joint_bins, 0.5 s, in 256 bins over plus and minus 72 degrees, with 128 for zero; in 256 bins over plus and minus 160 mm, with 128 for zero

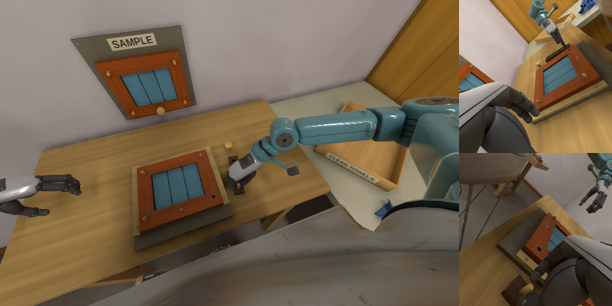R joints 66 58 -91 122 85 -41 -34, 321 -126 900, -1 6 -100, 0 100 6, 13, tips 15 27 125, 15 67 125, 6 43 74. L joints 39 85 -48 107 123 -53 -66, 393 339 989, 5 -14 -99, -35 92 -14, 66, tips 15 -6 125, 21 -87 125, 4 -87 125. Torso joints 357. Base. Camera 120 -24 1402, 54 -19 -82, -33 -94 0

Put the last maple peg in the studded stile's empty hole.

128 128 128 128 128 128 128 10 128 133 128 128 123 128 128 128 128 128 128 128 128 128 128 128 173 128 128 128 128 128 128 128 128 128 128 128 128 128
